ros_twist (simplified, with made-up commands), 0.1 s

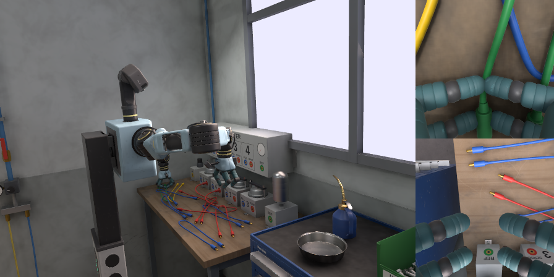R 358 -257 241, -1 0 -100, 0 100 0, 23, tips 19 -20 109, 19 20 109, -19 20 109, -19 -20 109. L 367 618 -10, 0 -2 -100, -99 14 0, 0, tips 19 6 107, 19 -7 107, -19 -12 106, -19 11 106. Base. Camera -238 -1372 674, 42 89 -17, 90 -44 -7

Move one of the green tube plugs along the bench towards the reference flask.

right_twist: {linear: {x: 0.000, y: 0.000, z: 0.000}, angular: {x: 0.00, y: 0.00, z: 0.00}}
right_gripper: {position: 0.024}
right_thumb: {thumb_x: 0.000, thumb_y: 0.000, thumb_z: 0.000}
right_index: {index_x: 0.000, index_y: 0.000, index_z: 0.000}
right_middle: {middle_x: 0.000, middle_y: 0.000, middle_z: 0.000}
right_ring: {ring_x: 0.000, ring_y: 0.000, ring_z: 0.000}
left_twist: {linear: {x: 0.000, y: 0.000, z: 0.000}, angular: {x: 0.00, y: 0.00, z: 0.00}}
left_gripper: {position: 0.000}
left_thumb: {thumb_x: 0.000, thumb_y: 0.000, thumb_z: 0.000}
left_index: {index_x: 0.000, index_y: 0.000, index_z: 0.000}
left_middle: {middle_x: 0.000, middle_y: 0.000, middle_z: 0.000}
left_ring: {ring_x: 0.000, ring_y: 0.000, ring_z: 0.000}
cmd_vel: {linear: {x: 0.000, y: 0.000}, angular: {z: 0.00}}
